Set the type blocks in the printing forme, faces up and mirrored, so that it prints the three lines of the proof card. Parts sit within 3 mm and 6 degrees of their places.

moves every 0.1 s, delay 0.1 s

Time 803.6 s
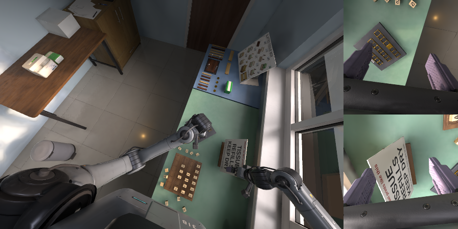C568 R597693231500600500407500535094e624598168 L531672286500600500407500536094e454646247 E521569

hold
B499500499
B498502495
B496503489
B494505484
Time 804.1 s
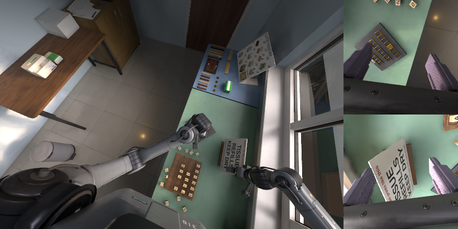C568 R596693230500600500407500536094e623598166 L531672285500600500407500537094e454646247 E521569

B492506479
B490508473
B488509468
B486511464
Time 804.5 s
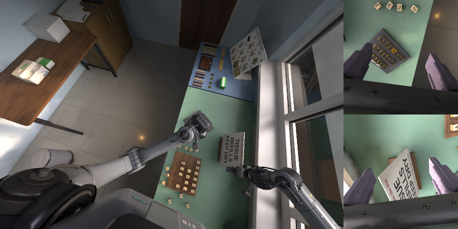C570 R594695224500600500408500539094e619600160 L530674281500600500408500539094e452648245 E521569

B484512459
B483514454
B482515450
B480516446
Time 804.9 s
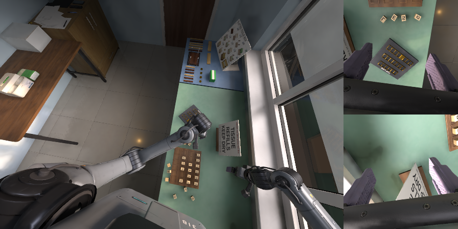C568 R596693227500600500408500540094e620597163 L533672285500600500408500540094e454646250 E521569

B478518442
B477519439
B476520435
B475521432
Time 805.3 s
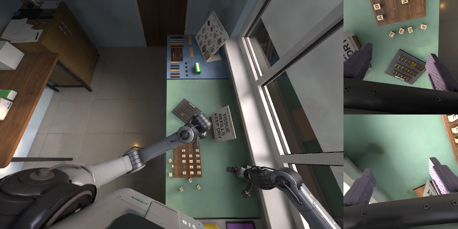C569 R595690223500600500409500541094e618595158 L533669281500600500409500541094e454643248 E521569

B474522428
B473523426
B472524424
B471524422
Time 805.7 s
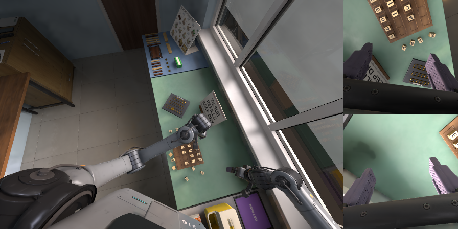C569 R594693219500600500409500542094e617598154 L532672278500600500409500542094e453647245 E521569

B470525419
B470525418
B470526418
B470526417
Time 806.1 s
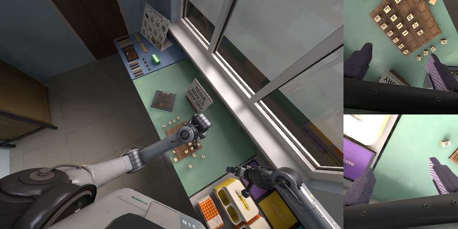C569 R597699223500600500408500540094e620603158 L534678280500600500409500540094e455652246 E521569

B469526416
B469526416
B470526416
B470527416
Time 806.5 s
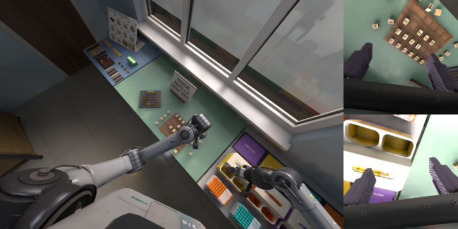C568 R592694221500600500410500543094e616598161 L531673281500600500410500544094e451647250 E521569

B470526418
B470525420
B471524421
B472524422
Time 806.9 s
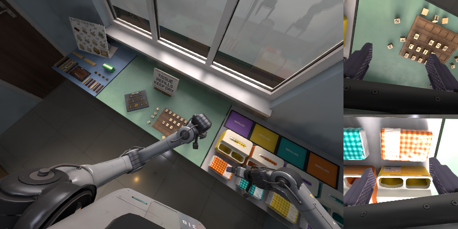C569 R593692222500600500409500542094e615596157 L531671281500600500409500542094e452645249 E521569

B473524424
B473523427
B474522430
B475520433
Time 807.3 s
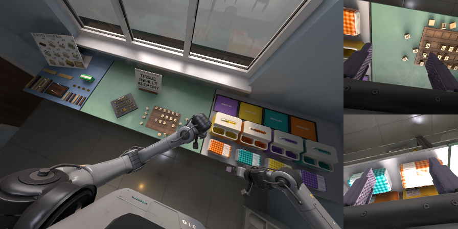C569 R597692222500600500409500540094e620596158 L534671280500600500409500541094e455645246 E521569

B476519436
B478518440
B479517444
B480516448
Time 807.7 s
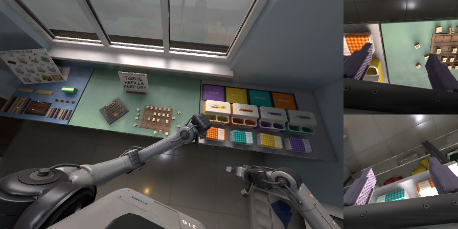C569 R596693225500600500408500540094e620597161 L533672283500600500408500540094e455646248 E521569

B482515452
B484513456
B486511461
B487510466
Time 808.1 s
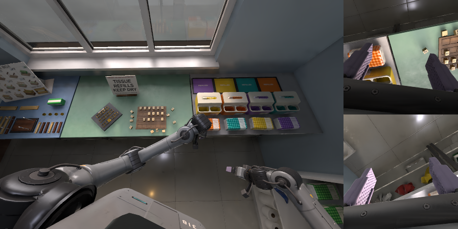C569 R598695227500600500408500539094e624599165 L534674284500600500408500539094e457648249 E521569

B489509471
B491507476
B493505481
B495504486
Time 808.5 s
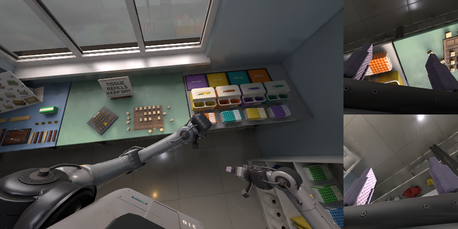C569 R599694231500600500407500536094e625598168 L533673286500600500407500536094e456647249 E521569

B497502492
hold
hold
hold
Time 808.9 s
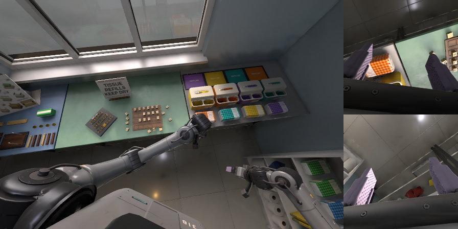C569 R599694233500600500406500535094e626598170 L533673287500600500406500535094e456647249 E521569

hold
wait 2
E509499
E532496
E561493
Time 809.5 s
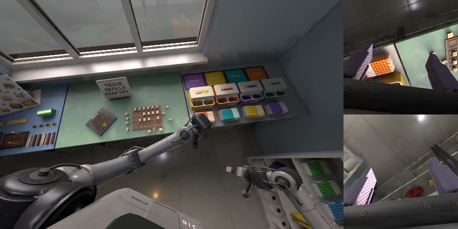C569 R599694233500600500406500535094e626599170 L533673287500600500406500535094e456647249 E524568

E581491
E581491
E559493
hold
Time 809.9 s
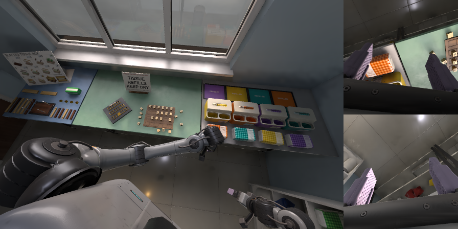C567 R593693205500600500419500559094e602598137 L543672275500600500419500559094e459646258 E541567

hold
hold
hold
hold
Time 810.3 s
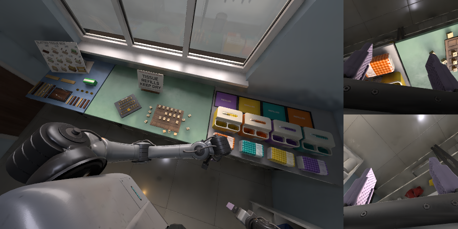C566 R587694191500600500429500570094e586598122 L549673267500600500429500570094e463647263 E545566

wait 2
R500502500 L500502500
R500508500e500508500 L500508500e500508500
R500515500e500515500 L500515500e500516500
R499520500e500520500 L499520500e500520500
R500524500e499522500 L500524500e499521500
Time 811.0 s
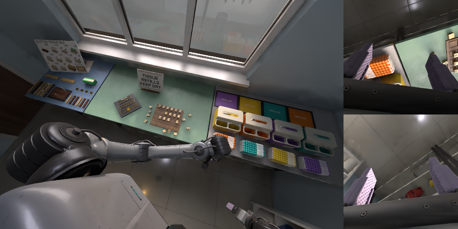C566 R587698191500600500429500570094e585602122 L549676267500600500429500571094e463650263 E545566

R500526500e499523500 L500526500e499521499
R500522500e500521500 L500522500e499520499
R500519500e500520500 L500519500e500520500
R500519500e500520500 L500519500e500520501
